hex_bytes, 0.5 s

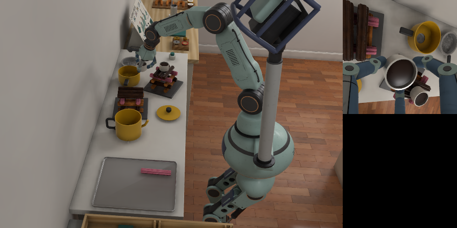R -107 983 1609, -26 92 28, 34 -19 92, 50, tips 0 -35 146, 29 17 146, -28 16 145. Base. Camera 2036, 3 63 78, 100 -5 0

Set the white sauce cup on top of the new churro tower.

86B3478C484D81F73BBFA800800800800800800800800800800800800
